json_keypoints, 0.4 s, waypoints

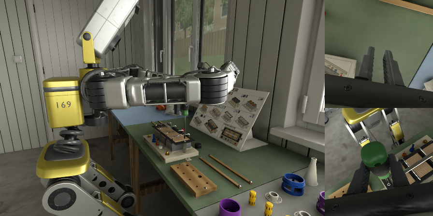R 375 -129 245, -76 29 -59, 36 93 0, 33. L 543 269 83, 0 -1 -100, -3 100 -1, 17. Base. Camera -6 -779 398, 38 89 -23, 92 -39 -1
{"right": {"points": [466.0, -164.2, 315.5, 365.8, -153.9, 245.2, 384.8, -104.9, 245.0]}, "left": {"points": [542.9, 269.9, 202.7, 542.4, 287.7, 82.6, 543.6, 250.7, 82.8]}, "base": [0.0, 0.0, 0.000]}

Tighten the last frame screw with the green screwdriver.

{"right": {"points": [466.1, -166.3, 310.1, 372.4, -138.8, 239.5, 380.2, -120.1, 239.4]}, "left": {"points": [543.0, 269.8, 202.1, 542.4, 287.6, 82.0, 543.7, 250.7, 82.2]}}
